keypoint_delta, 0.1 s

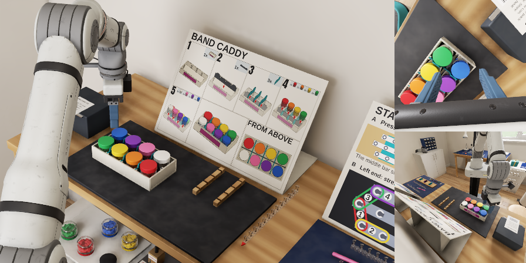R -171 836 1219, 0 100 0, -12 0 99, 65. Camera 954, 3 58 81, 100 -5 0

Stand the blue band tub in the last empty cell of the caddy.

R479469497502500495500500505
